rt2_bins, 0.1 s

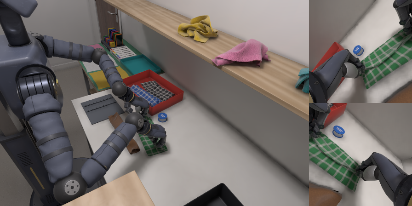R 464 -334 849, 1 -1 -100, 100 3 1, 0, tips 15 41 125, 22 51 126, 2 50 125, -13 47 122, -28 49 110. L 484 -145 847, 1 0 -100, -98 20 -1, 0, tips 14 -41 125, 22 -51 126, 3 -47 125, -12 -47 121, -28 -49 110. Base. Camera 154 -889 1588, 37 69 -62, 89 -47 1

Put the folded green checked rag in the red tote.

0 129 128 131 128 127 128 255 128 128 128 128 128 128 128 128 128 128 128 128 128 128 128 129 128 131 127 127 128 255 128 128 128 128 128 128 128 128 128 128 128 128 128 128 128 128 128 128
